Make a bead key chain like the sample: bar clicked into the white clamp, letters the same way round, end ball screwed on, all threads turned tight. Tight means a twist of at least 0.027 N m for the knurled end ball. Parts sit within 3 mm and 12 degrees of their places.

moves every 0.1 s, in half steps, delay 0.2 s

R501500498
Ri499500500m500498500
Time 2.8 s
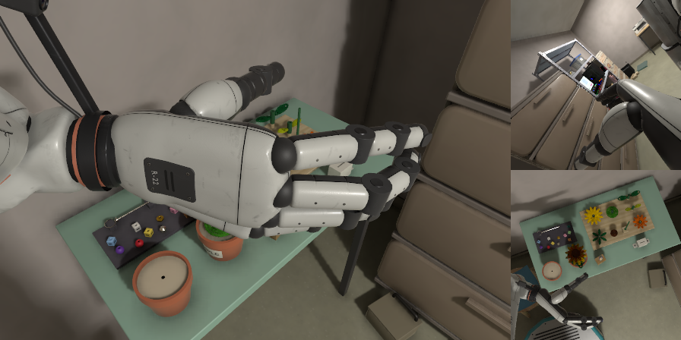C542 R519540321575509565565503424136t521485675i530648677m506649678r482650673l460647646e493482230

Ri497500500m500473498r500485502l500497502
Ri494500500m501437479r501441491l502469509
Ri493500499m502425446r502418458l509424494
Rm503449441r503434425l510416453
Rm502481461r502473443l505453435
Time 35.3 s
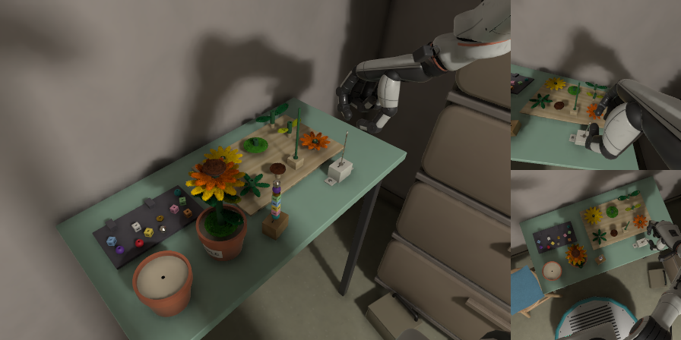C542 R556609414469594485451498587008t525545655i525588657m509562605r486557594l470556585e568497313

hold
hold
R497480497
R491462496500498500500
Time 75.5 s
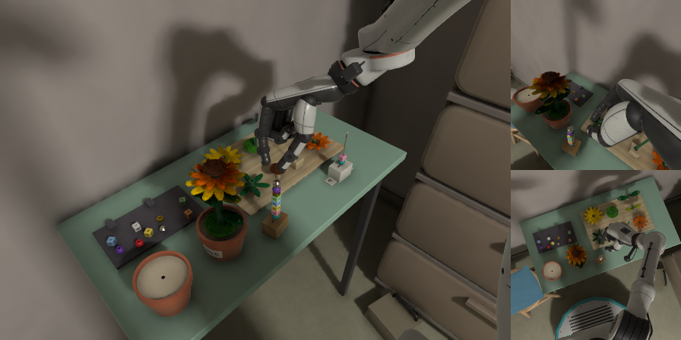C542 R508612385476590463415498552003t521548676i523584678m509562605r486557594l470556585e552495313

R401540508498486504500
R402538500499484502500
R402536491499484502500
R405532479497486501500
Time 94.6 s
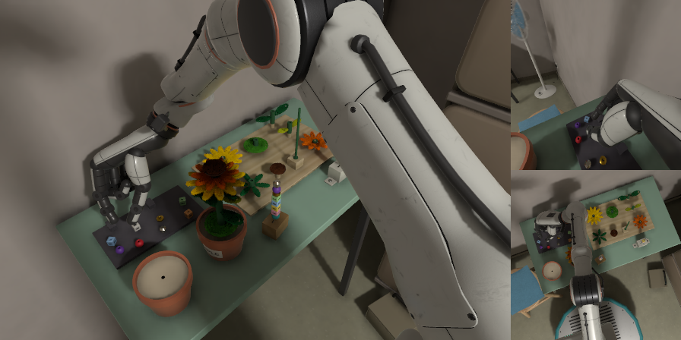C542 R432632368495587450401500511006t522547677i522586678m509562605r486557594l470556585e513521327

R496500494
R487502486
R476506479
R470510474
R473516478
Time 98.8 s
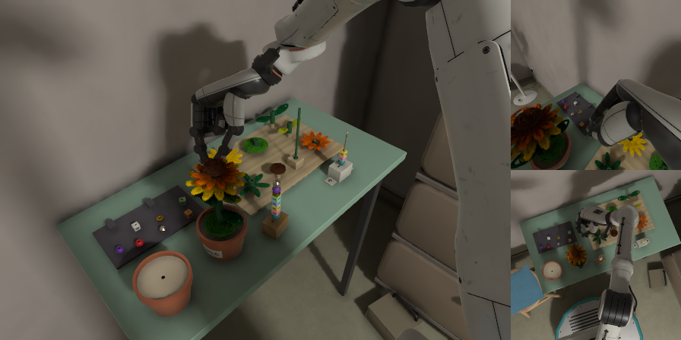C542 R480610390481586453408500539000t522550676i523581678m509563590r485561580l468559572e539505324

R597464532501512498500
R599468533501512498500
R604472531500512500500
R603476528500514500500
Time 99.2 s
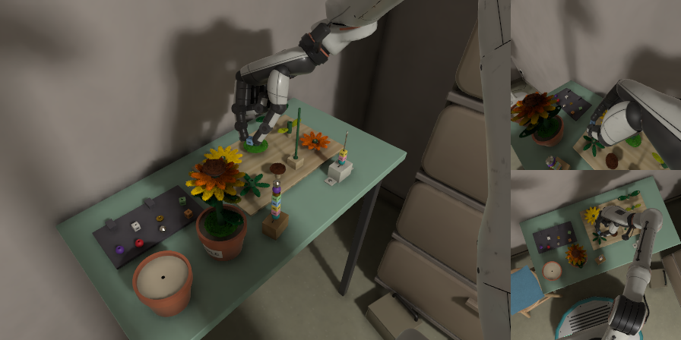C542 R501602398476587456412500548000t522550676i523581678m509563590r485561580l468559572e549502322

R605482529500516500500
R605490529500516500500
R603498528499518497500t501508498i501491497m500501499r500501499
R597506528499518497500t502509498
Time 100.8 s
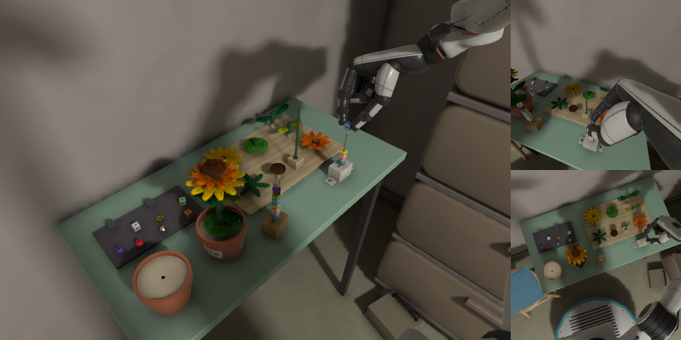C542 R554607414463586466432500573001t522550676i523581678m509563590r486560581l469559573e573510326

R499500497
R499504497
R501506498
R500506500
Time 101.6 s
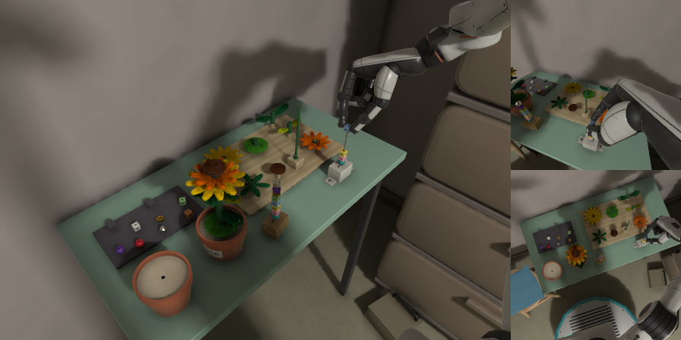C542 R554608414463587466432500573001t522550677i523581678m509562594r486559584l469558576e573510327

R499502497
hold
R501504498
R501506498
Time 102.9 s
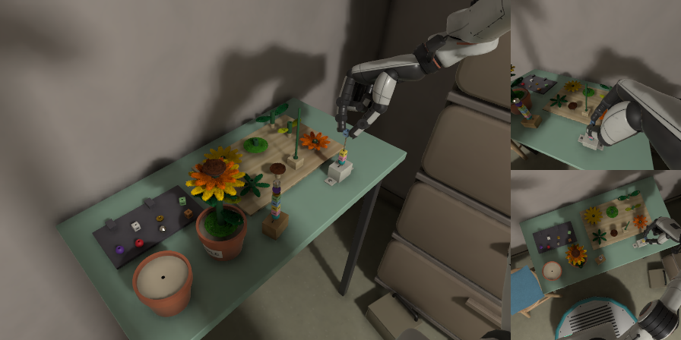C542 R554612414464587466432500573001t522550677i523581678m509562594r486559584l469558576e574512327

R499528497
R499528497
R501524498
R501520498
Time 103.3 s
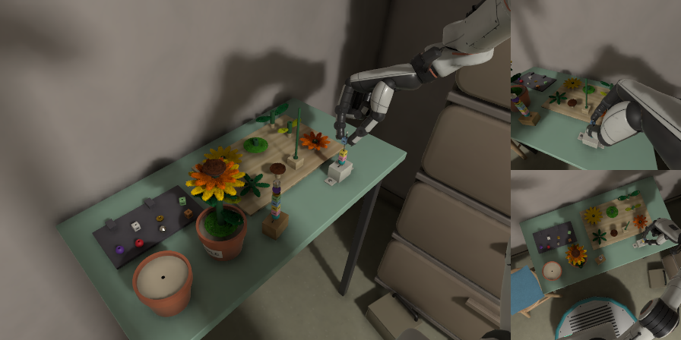C542 R554617414463586465432500573001t522550677i523581678m509562594r486559584l469558576e574514329

R499516497
R499512497
R499506497
R499502497
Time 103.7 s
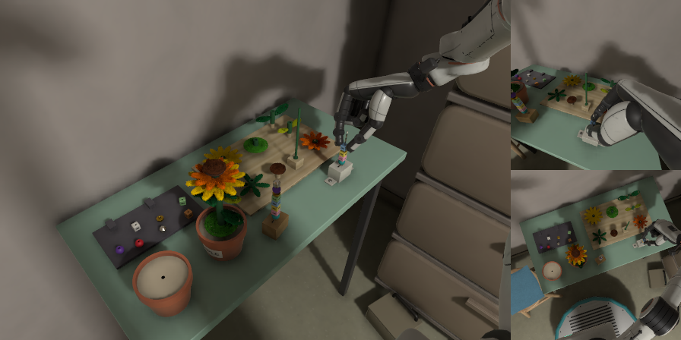C542 R554622414463586466432500573001t522550677i523581678m509562594r486559584l469558576e575516331

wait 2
R501498498
Rt501503499i500497499m500500501
Rt500501500i500499500
Rt500499500i500501500m500500499
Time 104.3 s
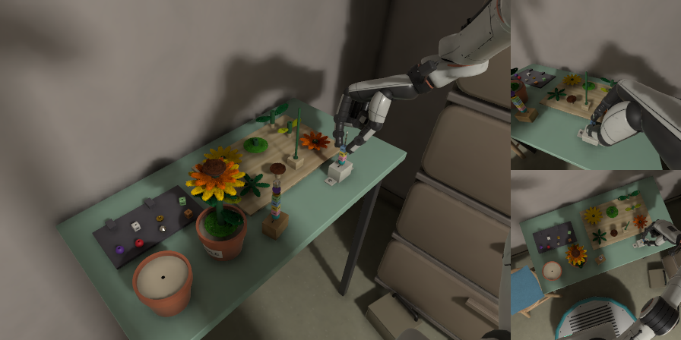C542 R554623414464587466432500573001t522550677i523581678m509562594r486559584l469558576e575516331

Rt500499500i500501500m500500499
Rt500498500i500502500
Rt500497500i500503500
hold
Rt499500500i499503500m500500503r500499503l500499502
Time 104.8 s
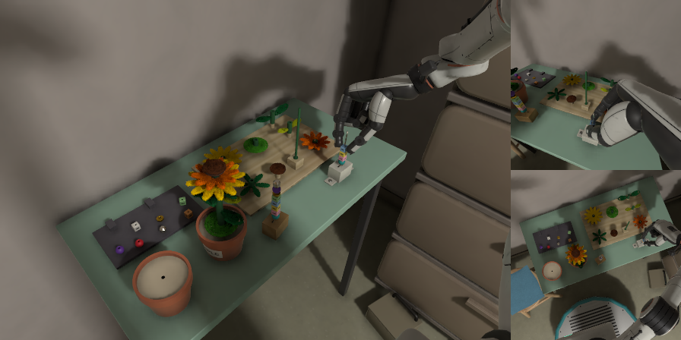C542 R554623414464587466432500573003t522548677i523583679m510562594r486559584l469558576e575516331

Rm499501505
Rm499501506r500500503l500500502
Rm499501505r500500503l501500502
Rm500500503l501500502
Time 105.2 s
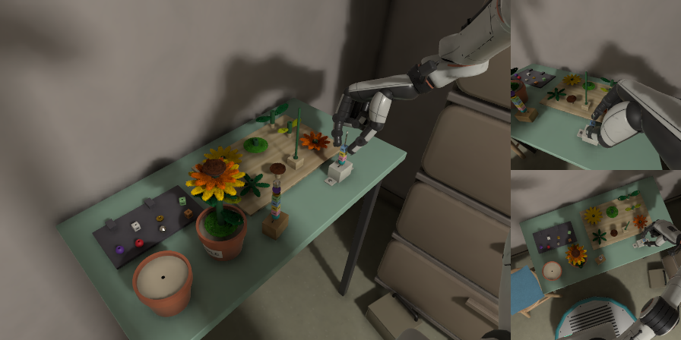C542 R554623414464587466432500573007t521546677i522586679m509562597r486558586l469557578e575516331

Rm500500503r500500503l501500502
Rr500500503l500500502
Rm500500502r500500503l500500502
Rm500499502l500500502
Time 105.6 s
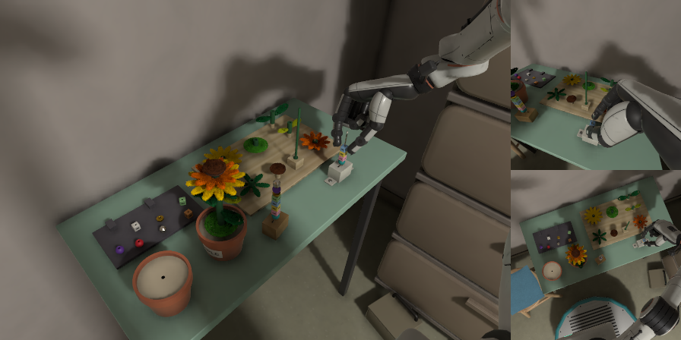C542 R554623414464587466432500573007t521547677i522586679m509563603r486558590l469557581e575516331

Rr500499502l501500502
R499494497m500499501
R499478497l501499501
R496460494502498501500l500499501
R483442478504490500500
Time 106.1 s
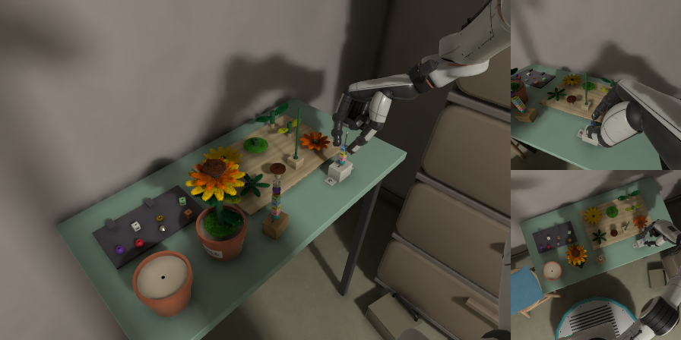C542 R554622414463587466432500573006t521547677i522586679m509562605r486557593l470556584e575516331

R466432462507480499500
R448430454509472499500
R432436450511466500500
R415450455509464499500
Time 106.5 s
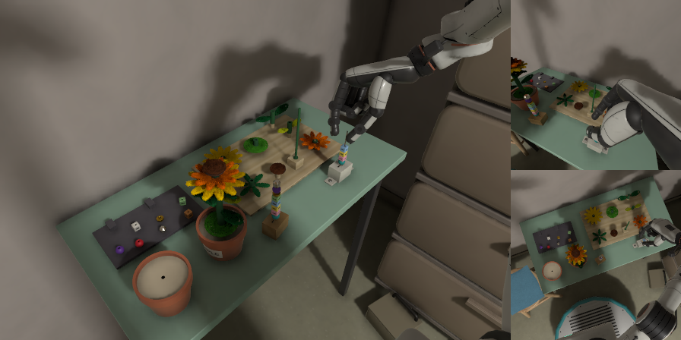C542 R549610409467588466425497566006t521547677i522586679m509562605r486557593l469555584e572509326

R403464468509466499500
R393482481507468499500
R393500487504470500500
R390516493503470499500
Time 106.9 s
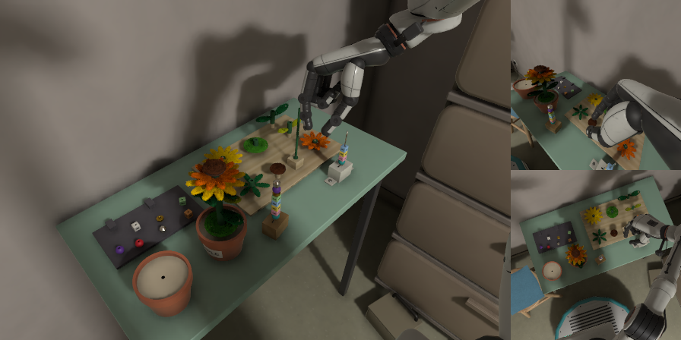C542 R531600401477592467411494545006t521547677i522586679m509562605r486557593l469555584e563501320

R396530495501472498500
R398544494501472498500
R405550494501472498500
R407552493501472498500
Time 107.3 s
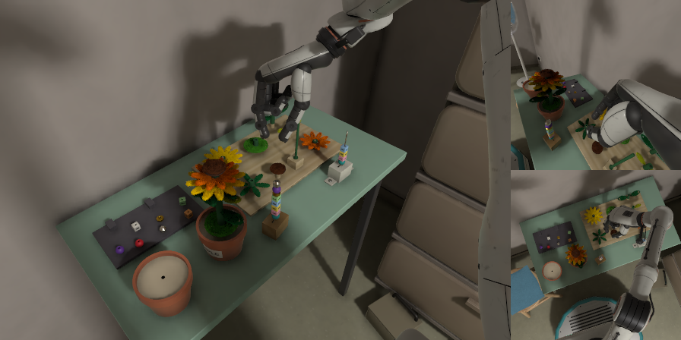C542 R508605400487592464403496523006t521547677i522586679m509562605r486557593l469555584e552505325

R408554491503474499500
R407552489503474499500
R408548487503474499500
R418542489504478500500
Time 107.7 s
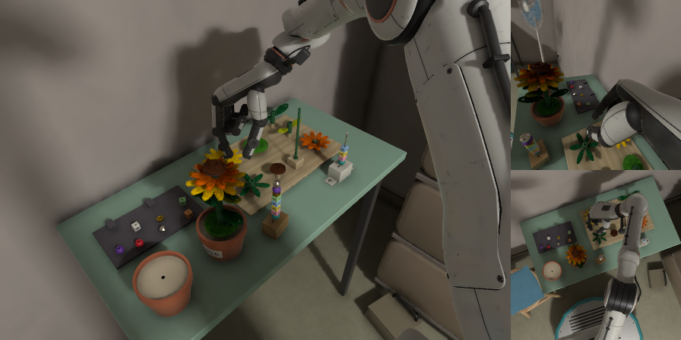C542 R488617399497593463400498502006t521547677i522586679m509562605r486557593l469555584e541516333

R427536489504482500500
R437530489504484500500
R448526489504486500500
R460520492502490501500
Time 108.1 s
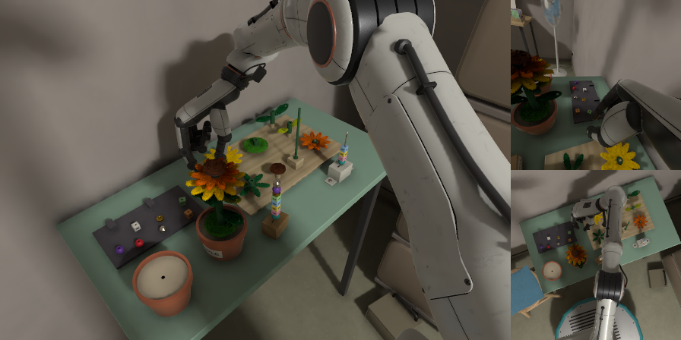C542 R471626397505593465401500484006t521547677i522586679m509562605r486557593l469555584e529527338

R470514494502492501500
R484508497
hold
R501498498
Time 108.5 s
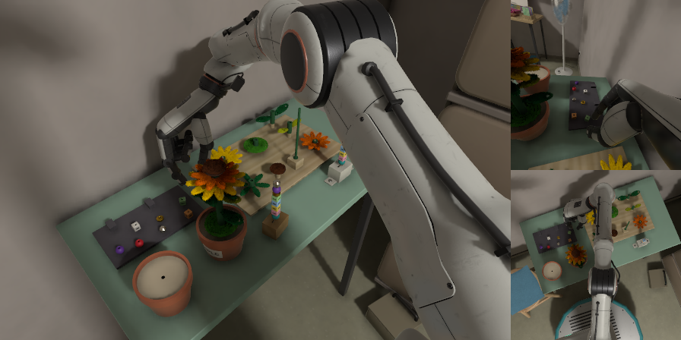C542 R463631396509594466403501476006t521547677i522586679m509562605r486557593l469555584e523535339

hold
R499498497
R491502490500502500500
R484508480500506500500
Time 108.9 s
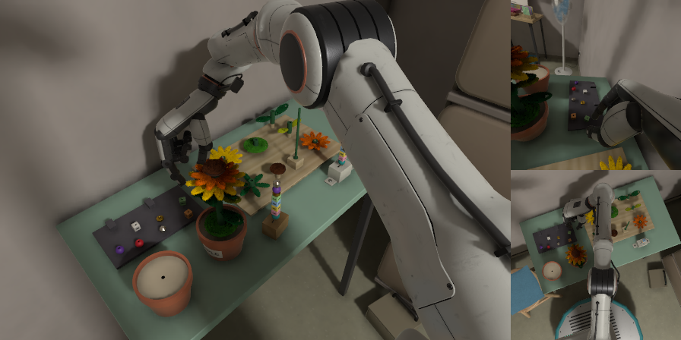C542 R463631396508594467403500477006t521547677i522586679m509562605r486557593l469555584e522535339

R479514472500508500500
R479516474500506500500
R484520480502504501500
R490526487
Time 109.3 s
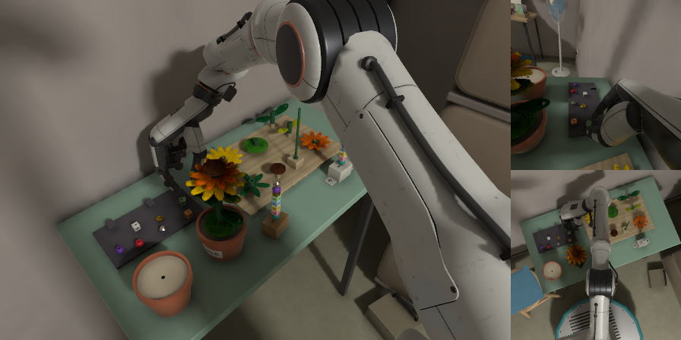C542 R459634391507594466402500481006t521547677i522586679m509562605r486557593l469555584e521532337

R496524494499502502500
R501520498
R503514499
R501508498502500501500
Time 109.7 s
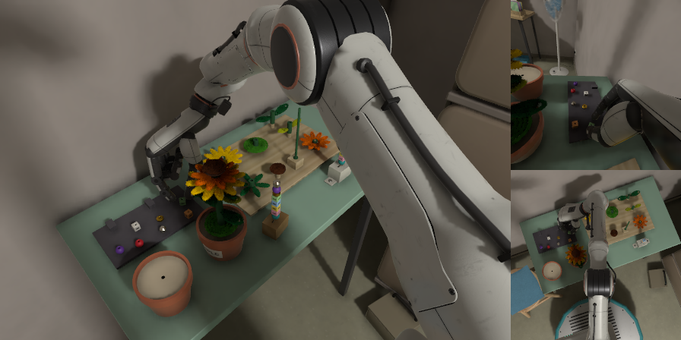C542 R457639389506594466402500483006t521547677i522586679m509562605r486557593l469555584e520532337

hold
hold
hold
Rt500503500i500496500
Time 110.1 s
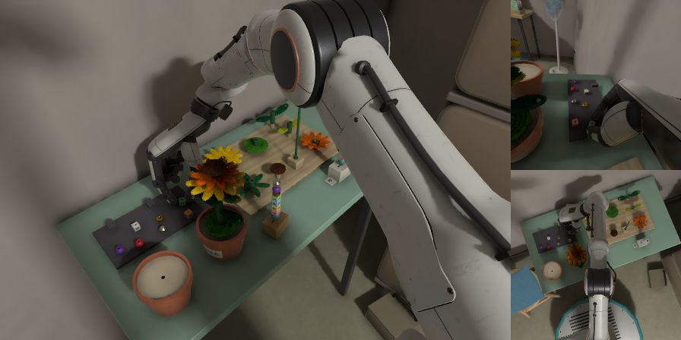C542 R457641389506594466402500483006t521547677i522586679m509562605r486557593l469555584e520533337

Rt500506500i501493500
Ri501493500
Rt500501499i500497499
Rt501504498i501494498m500500499
Rt501509497i502491497m500500496r500500496l501501497
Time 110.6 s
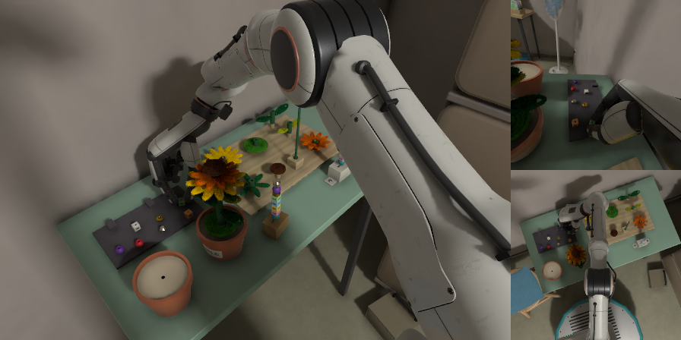C542 R457641389506594466402500483001t521550677i522582679m509562605r486557593l469555584e520533337

Rt501512497i502490497m500500495l501501496
Rt501508498i501493498m500500495r500500496
Rt500504499i500496498m500500496r500500496l501501497
Rm500500496r500500496l501501497
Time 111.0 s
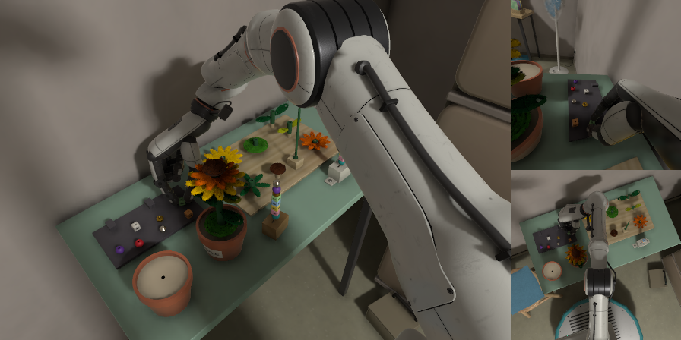C542 R457641389506594466402500483000t522551676i523581679m509562601r486557590l470556581e520533337

Rm500500496r500501496l500501497
hold
hold
hold
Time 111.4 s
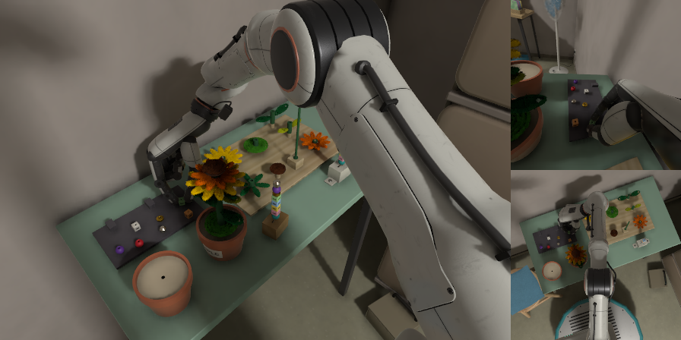C542 R457641389506594466402500483000t521550676i523581678m509562595r486558585l469558577e520533337

R503500499
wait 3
R501484498
R504468500
R520450504500506500500t501505499i501495499r499501500
R539442510500512500500r499501499
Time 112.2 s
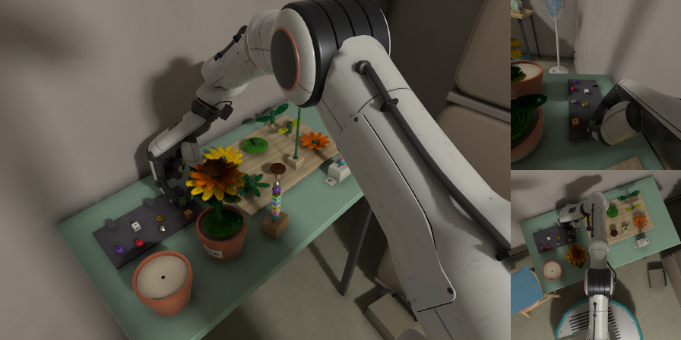C542 R457640389506594466402500483000t521550676i523581678m509562595r486558585l469558577e520533337

R564436518498518499500t501506499i501494499l501500499
R582438522498524499500t501507498i501493498m500501498r500501498
R593442522497526501500t501508498i501492498m500501497r500501497l500501498
R594444520497526501500t501509497i501491497m500501497l500501497
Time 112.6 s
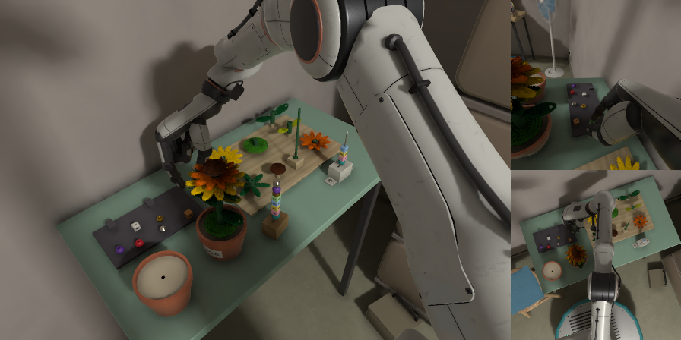C542 R465628392503594466400500491000t522550677i523581679m509562595r486559584l469558576e526523334

R593446522498526499500i502490497m500501497r500501497
R593446522500526500500t501510497r500502498
R592446519500526500500i501490497m500500498
R594448518501526498500l500500499
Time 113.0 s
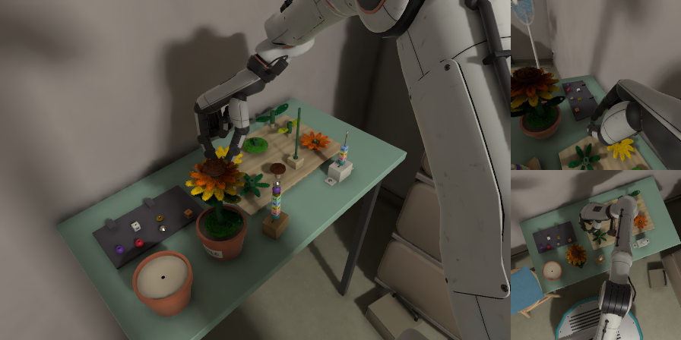C542 R484616397495594465401499512001t522550676i523581679m509564591r486559581l469559573e538511330

R596454519501526498500
R601458519499526497500
R602466515499528497500
R602472515501530498500
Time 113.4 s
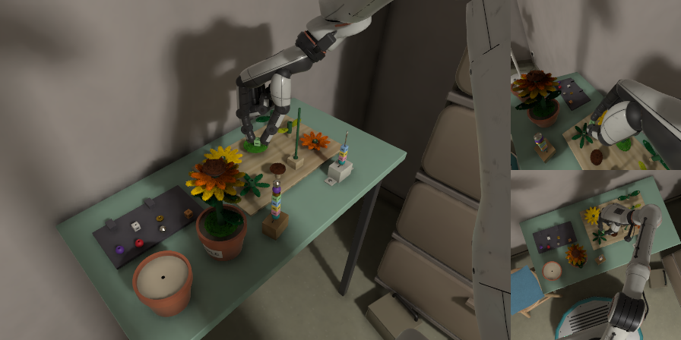C542 R505605401488594468405498532000t522551676i523581679m509564590r486561580l469559572e549503323

R606480517501530498500
R604490520499530497500
R597500522499530497500
R588506522501528498500
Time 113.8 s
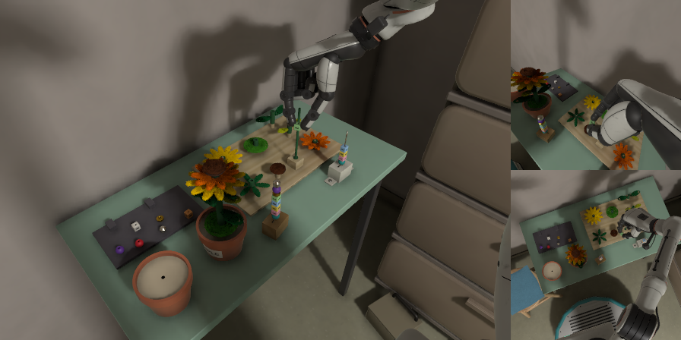C542 R527599406481594471415499552000t522551676i523581679m509564589r486561580l468559572e558498318

R574512520501524498500
R562516518499522497500
R547518513500516496500
R535518510502512496500
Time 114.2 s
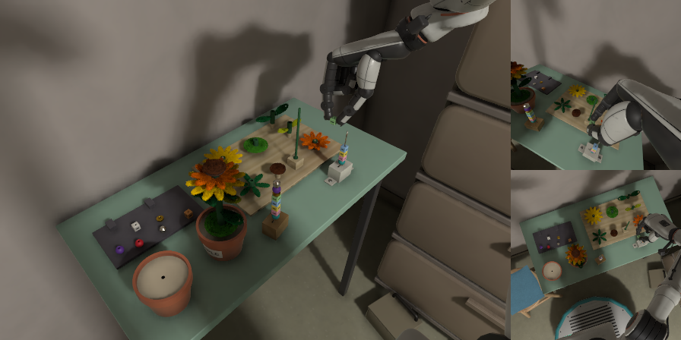C542 R546601411475594475428499569000t522551676i523581679m509564589r486561580l468559572e566499317

R517518505
R506518500t500507498i501493497r499500499
R498510499t500506499i501494498
Rt501504499i501496499m500499502r500499502l501500502
